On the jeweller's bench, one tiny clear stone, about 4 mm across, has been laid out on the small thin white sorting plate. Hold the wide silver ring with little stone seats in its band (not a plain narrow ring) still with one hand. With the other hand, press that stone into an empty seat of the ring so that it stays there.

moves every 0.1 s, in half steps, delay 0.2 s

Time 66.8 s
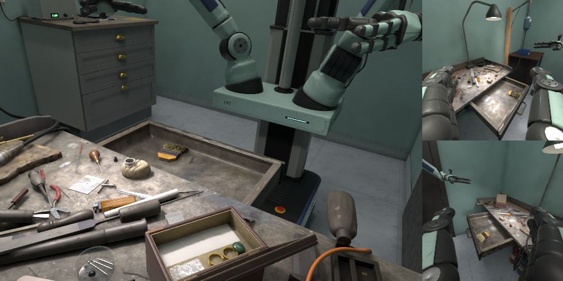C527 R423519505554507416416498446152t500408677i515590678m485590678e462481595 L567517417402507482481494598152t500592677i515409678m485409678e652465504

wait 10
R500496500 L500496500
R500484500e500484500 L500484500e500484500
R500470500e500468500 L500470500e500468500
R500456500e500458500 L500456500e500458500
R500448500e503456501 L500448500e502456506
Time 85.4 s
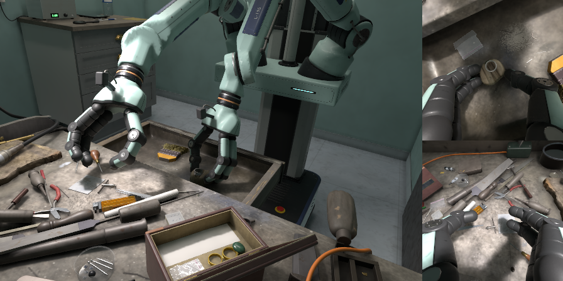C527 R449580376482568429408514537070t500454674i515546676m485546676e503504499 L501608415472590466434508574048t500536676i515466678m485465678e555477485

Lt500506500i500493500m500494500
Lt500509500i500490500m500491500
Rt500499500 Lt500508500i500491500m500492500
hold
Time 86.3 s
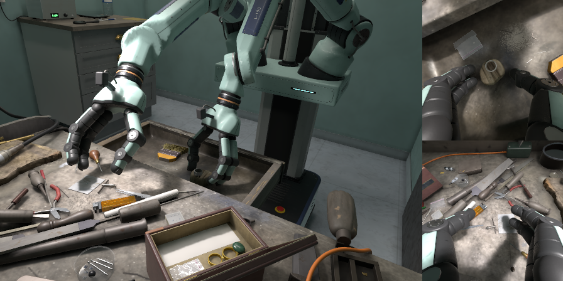C527 R449580376482568429408514537073t500452677i515547678m485547678e503504499 L501608415472590466434508574070t500547677i515455678m485455678e555477485

hold
L502494499
L499486498
L499476498
L499470498
L499468498
L497468499
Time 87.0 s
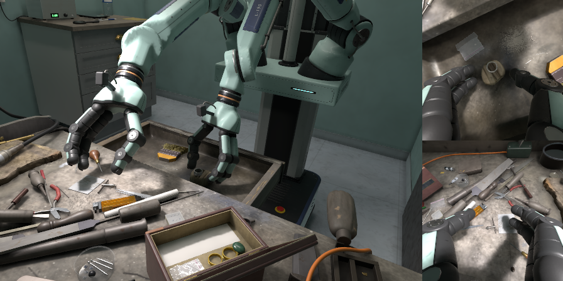C527 R449580376482568429408514537073t500452677i515547678m485547678e503504499 L501603415472590466434508574070t500547677i515455678m485455678e556475486

L497474499
L499480498
hold
L500496500
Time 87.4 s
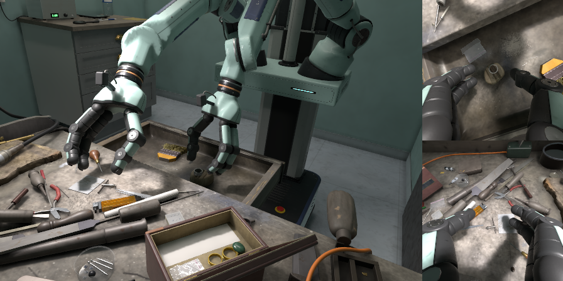C527 R449580376482568429408514537073t500452677i515547678m485547678e503504499 L501598414472590466434508574070t500547677i515455678m485455678e557472488

hold
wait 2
Lt500504501i500496501m500496501
Lt500515503i500484503m500484503
Lt500530503i500474503m500474503
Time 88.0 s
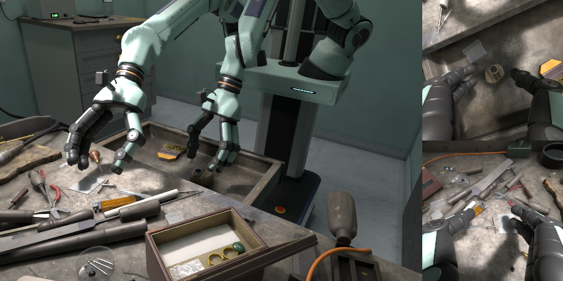C527 R449580376482568429408514537073t500452677i515547678m485547678e503504499 L501597414472590466434508574070t500547677i515455678m485454678e557472489

Lt500534500i500463499m500463499
Lt500528497i500474498m500474498
Li500481497m500481497
Lt500509497
